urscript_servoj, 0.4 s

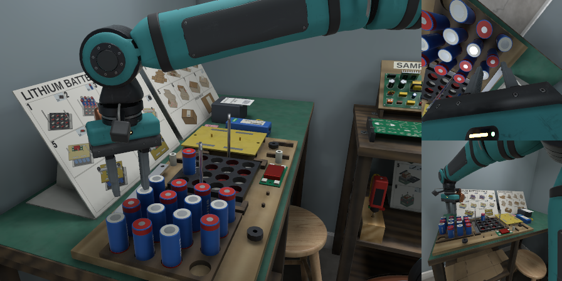R joints -29 7 95 0 77 66, 646 319 924, 0 -1 -100, 61 79 -1, 40. Camera 289 711 1217, 42 -83 -38, -90 -45 -1
servoj([-0.5014, 0.1233, 1.6644, -0.0074, 1.3526, 1.1603])
rq_move(162)

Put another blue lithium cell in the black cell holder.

servoj([-0.5076, 0.1266, 1.6596, -0.0021, 1.3522, 1.1655])
